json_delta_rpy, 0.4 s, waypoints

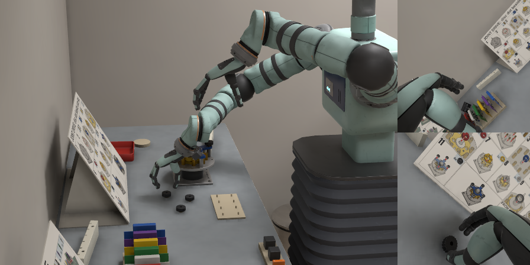R 539 -124 40, 0 0 -100, 99 -17 0, 38, tips 12 14 104, 17 64 105, 4 65 106. L 437 240 404, 0 0 -100, -100 0 0, 81, tips 13 10 103, 18 -89 104, 3 -90 105. Base. Camera 646 1688 859, -11 -94 -34, -99 11 0

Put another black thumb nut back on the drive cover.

{"right": {"position": {"x": -0.7, "y": -0.6, "z": -22.8}, "rotation": {"roll": 0.1, "pitch": 0.0, "yaw": -0.9}, "grip": 0.48, "thumb": {"thumb_x": -0.4, "thumb_y": -0.5, "thumb_z": 0.4}, "index": {"index_x": 0.0, "index_y": -0.3, "index_z": 0.0}}, "left": {"position": {"x": 0.1, "y": 0.0, "z": 0.0}, "rotation": {"roll": 0.1, "pitch": 0.2, "yaw": 0.0}}}
